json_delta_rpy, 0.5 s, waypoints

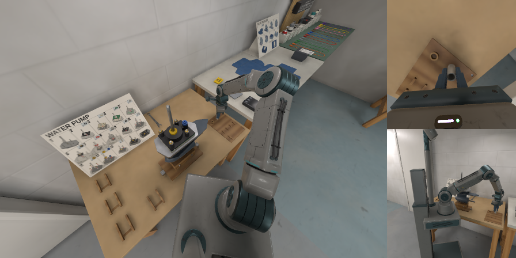R 631 81 34, 0 0 -100, 99 11 0, 20. Base. Head 9 55. Camera -5 161 740, 57 9 -82, 15 -99 0

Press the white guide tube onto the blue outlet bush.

{"arm": {"position": {"x": -21.6, "y": 10.1, "z": 77.3}, "rotation": {"roll": 0.0, "pitch": -0.1, "yaw": 0.0}, "grip": 0.12}, "base": {"forward": -0.2, "left": 0.0, "turn_left": 0.1}}
